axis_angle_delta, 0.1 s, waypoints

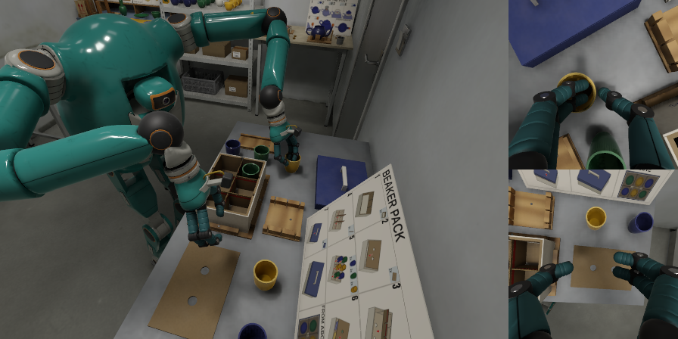R 560 -217 184, 37 9 -93, 47 -88 10, 53, tips 0 -36 133, 12 35 134, -12 35 134. L 521 212 62, 39 3 -92, -15 -98 -9, 13, tips 0 16 145, 12 -15 146, -12 -15 147. Base. Camera 792 -452 645, -39 63 -67, 83 55 3

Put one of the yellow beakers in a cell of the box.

right position: 0.0 0.0 0.0; rotation: 0.73 0.16 -0.66 0.3; gripper: 5.3; thumb: 0.0 0.0 -0.2; index: 0.0 -0.1 -0.1
left position: 0.0 0.0 0.0; rotation: 0.53 0.36 -0.77 0.5; gripper: 0.4; thumb: 0.0 -0.4 0.0; index: 0.0 0.5 0.0; middle: 0.0 0.3 0.0
base: 0.0 0.0 0.0
